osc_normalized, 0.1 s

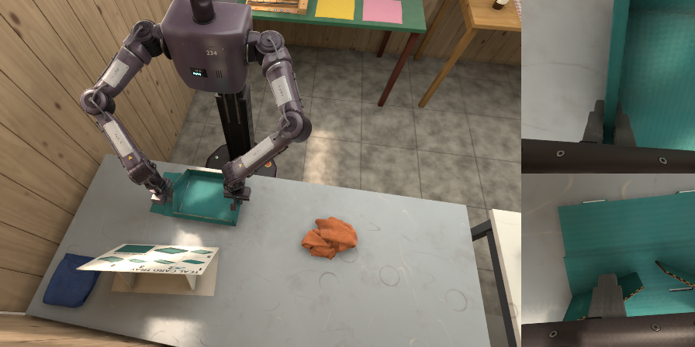R 501 -170 50, -1 1 -100, -100 1 1, 0. L 448 142 27, 0 0 -100, 0 -100 0, 9. Base. Camera 924 356 1231, -46 -10 -88, -17 99 -3

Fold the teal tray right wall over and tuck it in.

[-0.023, 0.060, 0.000, 0.000, 0.000, 0.000, 0.99, 0.000, 0.000, 0.000, 0.000, 0.000, 0.000, 1.00, 0.000, 0.000, 0.000]
